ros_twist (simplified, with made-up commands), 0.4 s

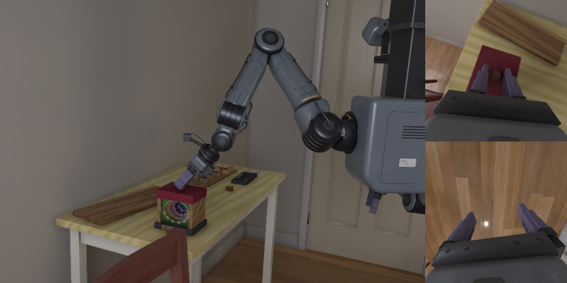R 595 -243 707, 5 14 -99, 95 -30 0, 94. L 144 666 953, 25 60 -76, 92 -38 0, 34. Base. Camera -1152 715 1338, 98 -11 -19, -10 -99 4

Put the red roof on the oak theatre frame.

right_twist: {linear: {x: 0.000, y: 0.000, z: 0.000}, angular: {x: 0.00, y: 0.00, z: 0.00}}
right_gripper: {position: 0.094}
left_twist: {linear: {x: 0.000, y: 0.000, z: 0.008}, angular: {x: 0.00, y: 0.00, z: 0.00}}
left_gripper: {position: 0.050}
cmd_vel: {linear: {x: 0.000, y: 0.000}, angular: {z: 0.000}}
